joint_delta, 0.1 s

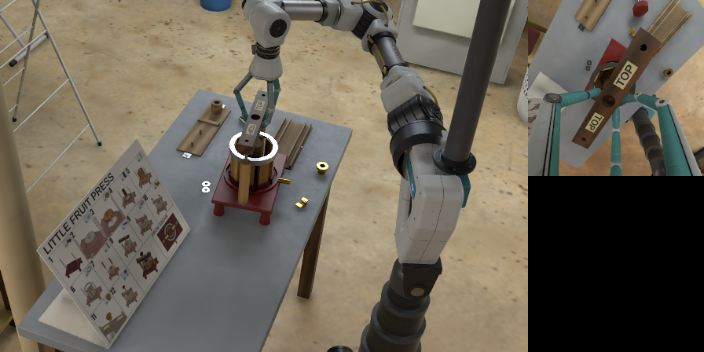R joints 136 78 -116 111 -76 101 40, 403 -357 262, 1 2 -100, -99 14 -1, 34, tips 0 -38 199, 11 10 198, -15 9 198. Torso joints 336. Base. Camera 417 1144 1378, -2 -75 -66, -100 -4 7

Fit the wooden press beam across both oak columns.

R497503499503497497501485t500519497i499485497m499489499 B500500500
